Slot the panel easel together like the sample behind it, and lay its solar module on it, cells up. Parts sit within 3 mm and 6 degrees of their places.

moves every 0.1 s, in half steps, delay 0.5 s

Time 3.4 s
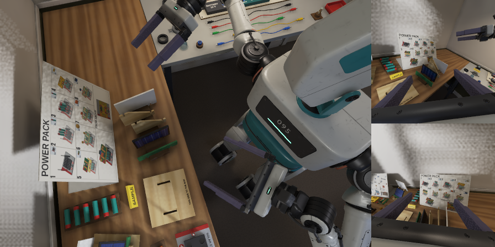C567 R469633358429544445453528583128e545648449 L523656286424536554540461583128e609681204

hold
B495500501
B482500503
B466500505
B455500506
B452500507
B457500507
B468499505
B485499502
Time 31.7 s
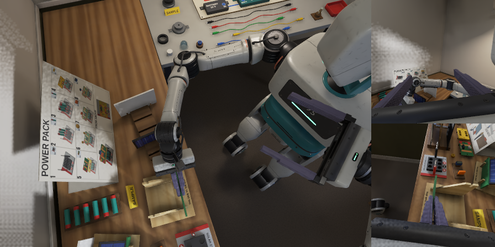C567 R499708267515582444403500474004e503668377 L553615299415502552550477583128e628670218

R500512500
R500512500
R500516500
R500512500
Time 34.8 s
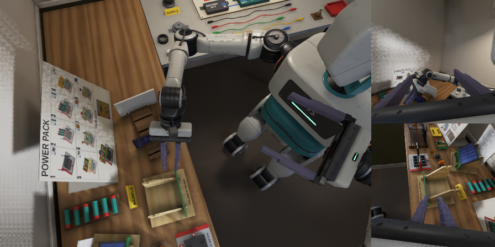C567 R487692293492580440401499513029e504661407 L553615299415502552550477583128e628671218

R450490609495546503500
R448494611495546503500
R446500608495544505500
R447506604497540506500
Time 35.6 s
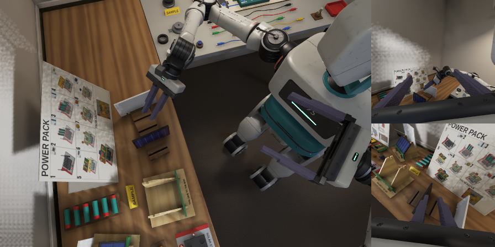C567 R465685340449573454433500575029e524653442 L553615299415502552550477583128e628670218

R490508512
hold
hold
hold
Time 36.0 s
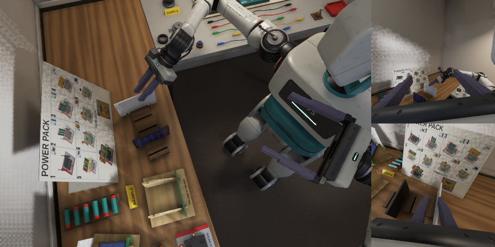C567 R455688358437570466453501588029e531651448 L553615299415502552550477583128e628670218

hold
hold
R500500498
hold
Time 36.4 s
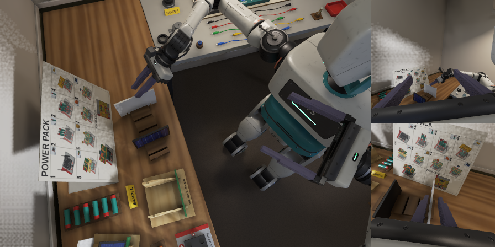C567 R453690361435570469456499590029e531651448 L553615299415502552550477583128e628670218

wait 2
R499512496
R493526493
R485542491
R483550491498500498500
R485544491
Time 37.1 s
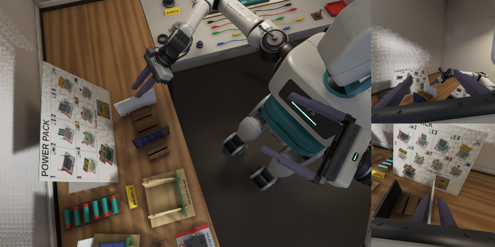C567 R453689360435570469456499590029e531651448 L553615299415502552550477583128e628670218

R489532494500500500470
R495516495
R496506499
hold
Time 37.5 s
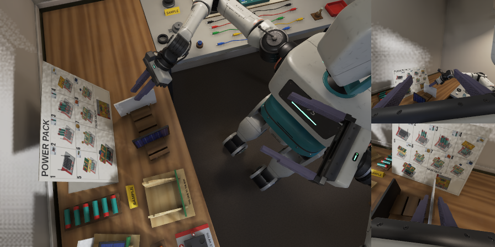C567 R451696359436570469456500590029e529652446 L553615299415502552550477583128e628670218

hold
hold
hold
hold
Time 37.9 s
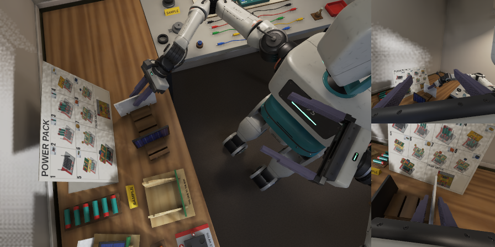C567 R449702358436570468456500590028e527653445 L553615299415502552550477583128e628670218

R500488500
R500474498
R501454492
R504440478500496500500
R510436445500482500500
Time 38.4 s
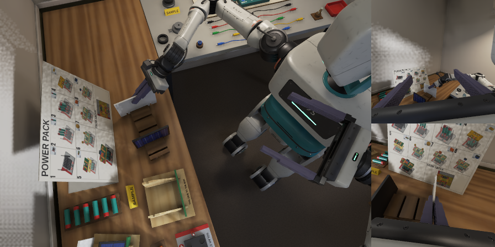C567 R449702358436570468456500590005e527653445 L553615299415502552550477583128e628670218

R515438415500470500500e460504462
R520442398500462500500
R525444395500454502500
R527450391500446502500
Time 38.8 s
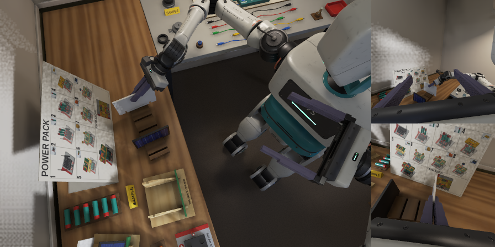C567 R449693356436570468455500589005e526653444 L553615299415502552550477583128e628670218

R530454389498442500500
R532462386498442500500
R532474386500442502500e458502415
R532482386500444502500e463498410
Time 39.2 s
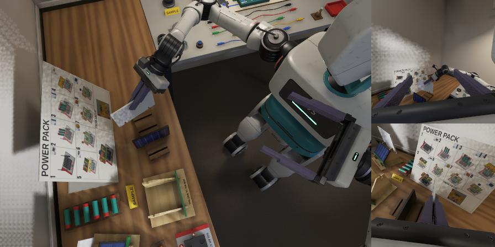C567 R453680335448570452432500573005e517655434 L553615299415502552550477583128e628670218

R532488386498450502500
R532494386500456502500
R532500388500460502500
R530502389500464500500
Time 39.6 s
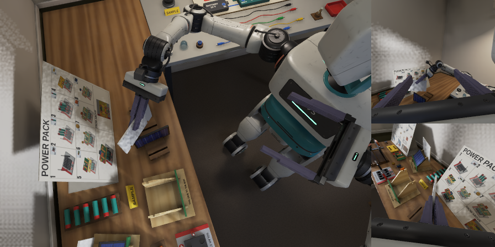C567 R460672310474570434407500537005e507656417 L553615299415502552550477583128e628670218

R527506393500468500500
R523506403498472502500
R518510420498478502500
R512510445500482502500
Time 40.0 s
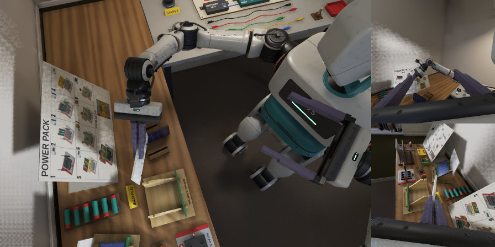C567 R467670285498570429400500502005e501655393 L553615299415502552550477583128e628670218

R508510469500488502500
R502506486500494500500
hold
hold
